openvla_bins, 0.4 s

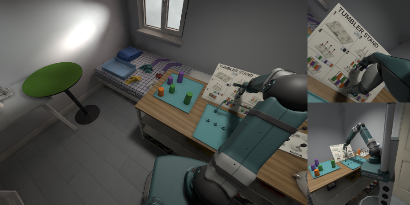R 604 -60 788, 6 56 83, 63 -66 40, 61, tips 16 9 125, 24 84 125, 6 84 126. Base. Camera 765, 0 -61 -79

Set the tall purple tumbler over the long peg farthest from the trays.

63 98 158 133 112 102 161 128 128 128 128 128 128 128 128 128 128 128 128
